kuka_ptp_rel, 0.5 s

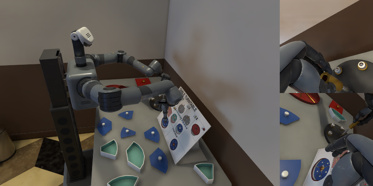R joints 96 100 -98 111 138 -60 -63, 492 -308 179, -1 -1 -100, 21 98 -1, 96, tips 17 -13 122, 29 106 123, 6 107 125, -18 107 121. L joints 79 41 -74 96 50 -86 90, 658 39 168, 0 0 -100, -95 -30 0, 14, tips 16 -29 123, 25 -60 125, 6 -61 124, -14 -42 57. Torso joints 565. Base. Camera 81 -1093 841, 27 82 -51, 95 -30 2

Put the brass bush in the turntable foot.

R: PTP_REL {A1 -0.02, A2 -0.06, A3 -0.01, A4 -0.09, A5 0.03, A6 -0.01, A7 -0.05}
L: PTP_REL {A1 -1.10, A2 -0.35, A3 -0.67, A4 -0.15, A5 -1.21, A6 0.81, A7 0.58}
L: GRIP(0.2)
L: SET_index({index_x 0.0, index_y 1.2, index_z -0.1})
